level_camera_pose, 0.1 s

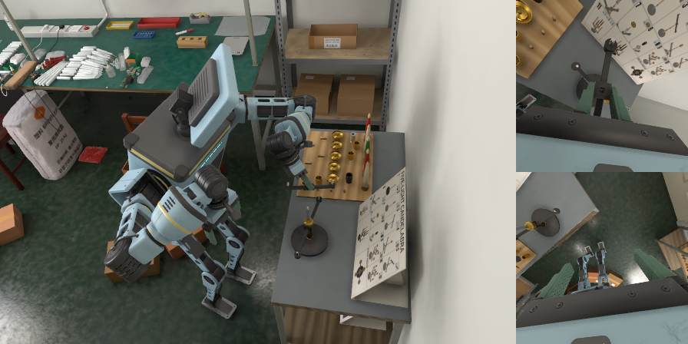R -226 1031 735, 0 100 0, -58 0 -82, 110. L 45 1207 1020, 45 85 -28, 18 -39 -90, 27. Base. Camera 1445, -9 73 67, 99 12 0
R443758434500600500442500418110 L511802505545585472518461410027 B500500500

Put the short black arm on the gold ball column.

L509798493550583476485480403013
